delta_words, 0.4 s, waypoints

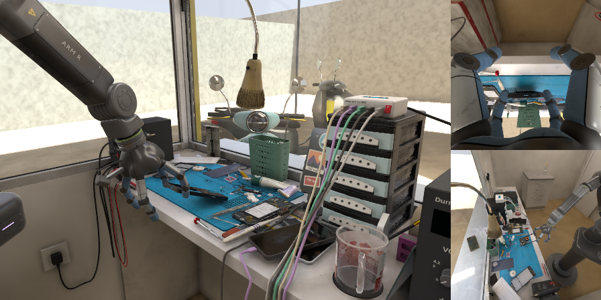R -165 305 699, 26 94 22, 5 -24 97, 108, tips 0 -62 147, 62 0 147, 0 62 147, -62 0 147. Camera 361, -1 26 96, 100 3 0

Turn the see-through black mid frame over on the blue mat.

R left 13 down 35 near 10 tipnear 12 tipleft 15 close 14t500500500i500500500m496495500r505503500
